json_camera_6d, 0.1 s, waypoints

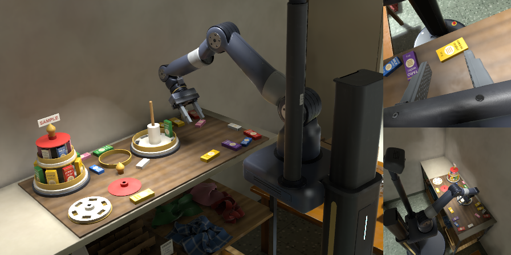R 15 -36 1839, 48 83 -28, -81 29 -51, 50. Base. Camera 890, -6 -91 -42
{"arm": {"position": [0.015, -0.036, 1.839], "rotation": [0.340, -0.470, -0.815, -0.811, 0.293, -0.507], "gripper": 0.050}, "base": [0.000, 0.000, 0.000]}

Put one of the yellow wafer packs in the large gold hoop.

{"arm": {"position": [0.026, -0.018, 1.818], "rotation": [0.495, -0.526, -0.692, -0.552, 0.424, -0.718], "gripper": 0.050}, "base": [0.000, 0.000, 0.000]}
